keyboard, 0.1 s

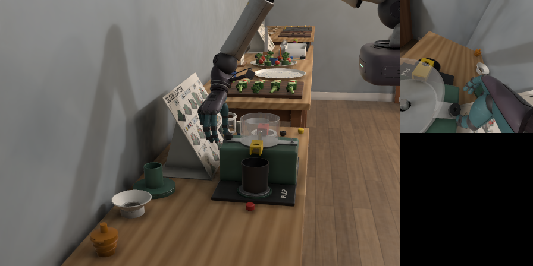R 48 457 1407, 12 99 -7, -54 0 -84, 57, tips 13 11 124, 24 82 125, 6 83 125, -10 40 66, -21 39 60. Base. Camera 603, -1 30 95, 100 3 0

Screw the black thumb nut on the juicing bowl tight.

> d5 s2 thumb 0 1 1
